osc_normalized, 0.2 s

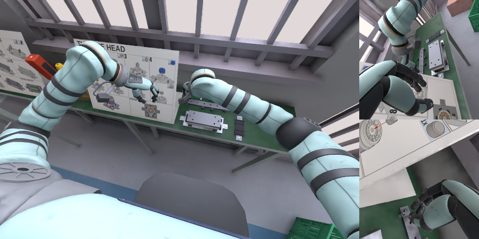R 525 93 833, -1 -1 -100, 84 55 -1, 3, tips 13 33 102, 19 49 104, 5 49 103. L 402 215 943, 0 -1 -100, -50 86 -1, 23, tips 13 -22 104, 20 -57 105, 6 -57 105. Base. Head 14 52. Camera 144 20 1323, 47 15 -87, 24 -97 -4

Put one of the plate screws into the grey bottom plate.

[0.009, 0.012, -0.075, 0.012, -0.007, 0.092, 0.59, 0.001, -0.013, 0.001, -0.001, 0.011, 0.001, -0.001, 0.013, 0.001, 0.000, 0.000, 0.000, 0.000, 0.000, 0.000, 0.44, 0.000, 0.000, 0.000, 0.000, 0.000, 0.000, 0.000, 0.000, 0.000, 0.000, 0.000, 0.000, 0.000, 0.000]
